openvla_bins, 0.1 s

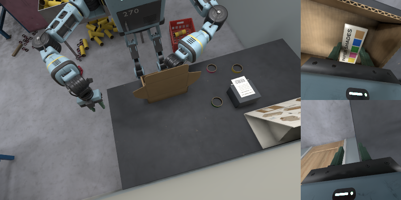R -282 43 875, 16 53 83, 96 -29 -1, 45. L 141 -97 986, 11 42 90, 96 -29 1, 55. Base. Camera 1692, -12 -41 -90

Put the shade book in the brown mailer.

128 128 128 128 128 128 104 128 128 129 128 128 128 119 128 128 128
